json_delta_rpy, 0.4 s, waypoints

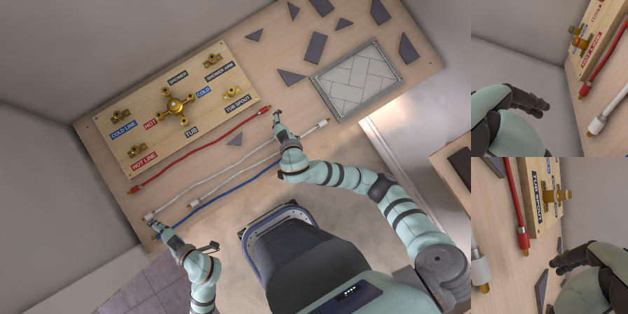R 523 -180 77, 16 -58 -80, 98 16 8, 81, tips 13 -10 103, 18 89 104, 3 90 105. L 432 324 103, 23 44 -87, -93 -15 -32, 81, tips 13 10 103, 18 -89 104, 3 -90 105. Base. Camera 440 65 1147, 8 -5 -100, -51 -86 0

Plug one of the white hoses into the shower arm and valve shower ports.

{"right": {"position": {"x": -1.5, "y": 5.7, "z": 0.8}, "rotation": {"roll": 0.0, "pitch": 0.1, "yaw": -1.4}, "grip": 0.80, "thumb": {"thumb_x": 0.1, "thumb_y": 12.7, "thumb_z": 0.9}, "index": {"index_x": 0.0, "index_y": -12.8, "index_z": 0.9}, "middle": {"middle_x": 0.0, "middle_y": -13.3, "middle_z": 0.0}}, "left": {"position": {"x": 11.4, "y": 3.9, "z": -2.5}, "rotation": {"roll": 1.8, "pitch": 2.7, "yaw": -0.7}, "grip": 0.80, "thumb": {"thumb_x": 0.1, "thumb_y": -12.7, "thumb_z": 0.9}, "index": {"index_x": 0.0, "index_y": 12.8, "index_z": 0.9}, "middle": {"middle_x": 0.0, "middle_y": 13.2, "middle_z": 0.0}}, "base": {"forward": 0.1, "left": -0.1, "turn_left": 0.0}}
